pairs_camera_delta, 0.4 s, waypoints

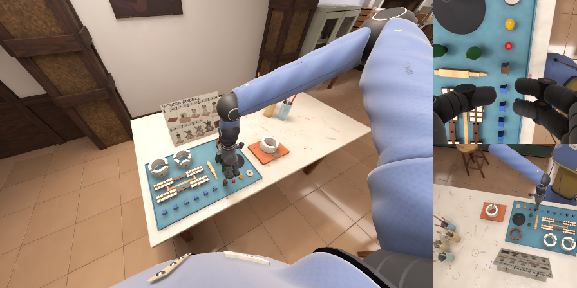R 48 128 721, 1 68 74, 45 66 -61, 21, tips 0 -22 158, 15 21 160, -15 21 160. Base. Head -3 47. Camera 782, 0 -68 -74

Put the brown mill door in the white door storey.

position x=+2 y=+79 z=+84 rotation rx=-0.3 ry=-0.1 rz=+0.0 grip=-1 thumb thumb_x=+0 thumb_y=+0 thumb_z=+0 index index_x=+0 index_y=+0 index_z=+0 middle middle_x=+0 middle_y=+0 middle_z=+0 | head pan=+0.1 tilt=+0.0
